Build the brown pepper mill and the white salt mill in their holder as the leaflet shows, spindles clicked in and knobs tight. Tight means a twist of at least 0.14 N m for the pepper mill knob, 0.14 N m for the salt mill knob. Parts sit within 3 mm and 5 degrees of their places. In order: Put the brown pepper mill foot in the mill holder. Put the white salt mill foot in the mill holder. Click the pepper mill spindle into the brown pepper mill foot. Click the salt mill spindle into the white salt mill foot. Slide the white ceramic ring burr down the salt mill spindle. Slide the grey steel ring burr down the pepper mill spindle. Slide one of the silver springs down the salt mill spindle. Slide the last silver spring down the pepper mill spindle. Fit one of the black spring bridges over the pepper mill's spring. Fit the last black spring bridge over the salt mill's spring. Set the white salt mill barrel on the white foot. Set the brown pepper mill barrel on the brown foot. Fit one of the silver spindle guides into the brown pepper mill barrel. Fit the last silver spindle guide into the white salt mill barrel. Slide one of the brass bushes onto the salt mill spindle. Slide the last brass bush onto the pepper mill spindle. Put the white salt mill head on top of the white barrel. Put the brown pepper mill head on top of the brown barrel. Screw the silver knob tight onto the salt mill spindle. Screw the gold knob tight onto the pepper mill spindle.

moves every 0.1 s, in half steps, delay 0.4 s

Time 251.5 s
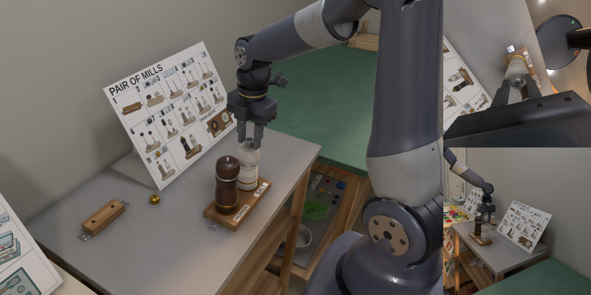C535 R517623432500600500583500445035e557515376

R500500500500440500500
R500500500500468500500
hold
hold
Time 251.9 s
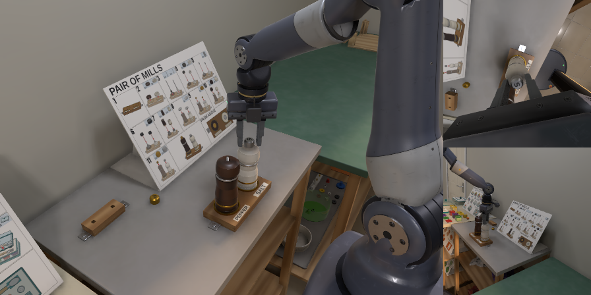C535 R517623433500600500598500521035e557515376

R501498499
hold
R501498499
R503498497500500500465
hold
